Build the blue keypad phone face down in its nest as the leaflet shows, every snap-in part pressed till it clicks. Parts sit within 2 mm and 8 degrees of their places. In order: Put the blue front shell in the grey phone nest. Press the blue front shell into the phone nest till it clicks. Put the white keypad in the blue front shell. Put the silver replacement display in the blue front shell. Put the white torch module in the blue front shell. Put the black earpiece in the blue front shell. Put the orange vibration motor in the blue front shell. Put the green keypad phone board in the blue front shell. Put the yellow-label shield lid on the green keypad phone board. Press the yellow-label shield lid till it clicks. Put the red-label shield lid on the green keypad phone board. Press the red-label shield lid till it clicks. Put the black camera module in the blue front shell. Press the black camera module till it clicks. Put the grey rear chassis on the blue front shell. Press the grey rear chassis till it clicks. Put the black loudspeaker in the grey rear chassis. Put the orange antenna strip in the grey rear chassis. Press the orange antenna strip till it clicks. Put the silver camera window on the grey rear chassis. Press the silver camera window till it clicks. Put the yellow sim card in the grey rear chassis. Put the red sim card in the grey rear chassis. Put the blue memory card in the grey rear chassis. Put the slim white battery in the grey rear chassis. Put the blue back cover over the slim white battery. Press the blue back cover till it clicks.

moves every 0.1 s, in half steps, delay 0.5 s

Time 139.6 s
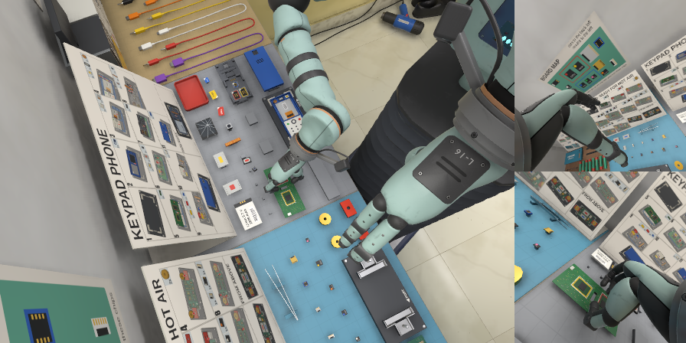C570 R509695314506599487409501460019t514517590i514560591m505537562e511642402 L525584273500600500572500570080t513510603i518411604m503410605e609541256

R504500496
R508510488
R508512488
R505508494
R503504500
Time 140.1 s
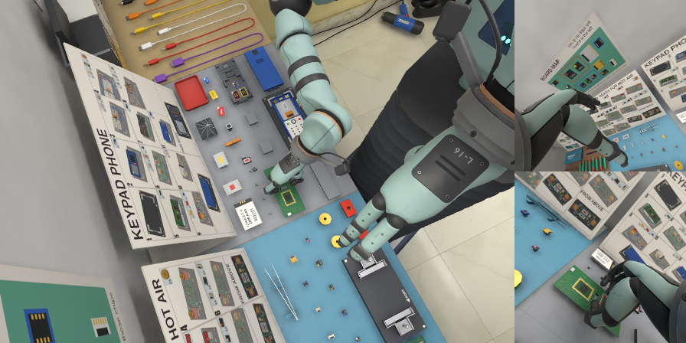C570 R509695313506599487408501461018t514518590i514561591m505537563e512643401 L525584274500600500572500570080t513510603i518411604m503410605e609541256

R501504501
hold
hold
Rt500503500i500497500
Rt501505500i501495500
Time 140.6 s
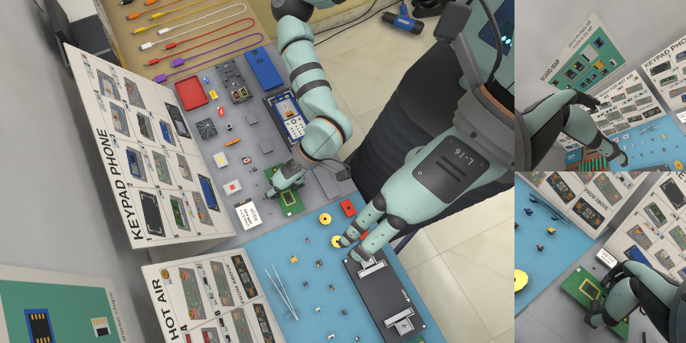C570 R510698311506599487408501461018t514518590i514561591m505537563e513645399 L525584273500600500572500570080t513510603i518411604m503410605e609541256

hold
Ri501495500
Ri500496500
hold
Rt500500499i500499499m500500499
Rt500502499i501497498m500500497
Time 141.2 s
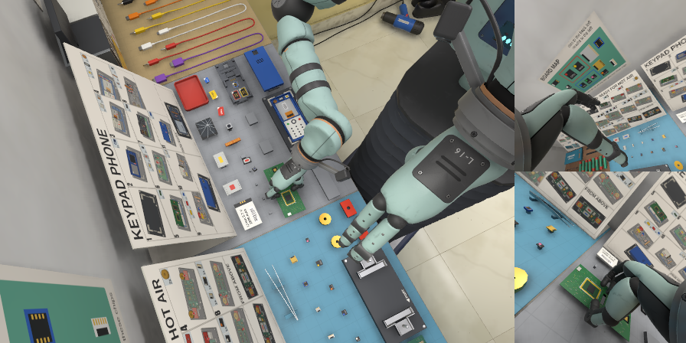C570 R509699311506599487408500461014t514521590i514558591m505537563e513645399 L525584273500600500572500570080t513510603i518411604m503410605e609541256

Rt500503499
Rt500504499i501495499m500500497
Rm500500497
hold
Rm500500497
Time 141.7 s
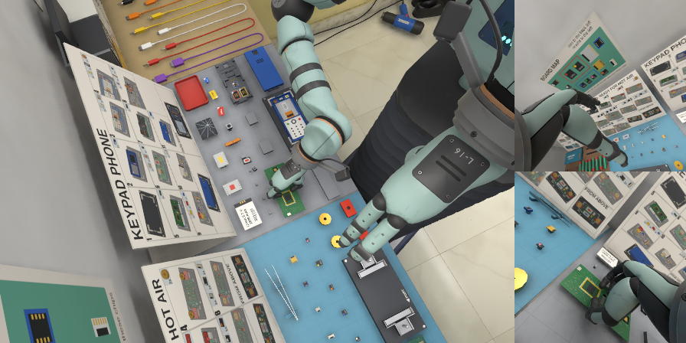C570 R509699311506599487408500461011t514522590i515555592m505537562e513645399 L525584273500600500572500570080t513510603i518411604m503410605e609541256

R503496500
R503490500
R503480500t500504498m500500498
R503472503
R503470508
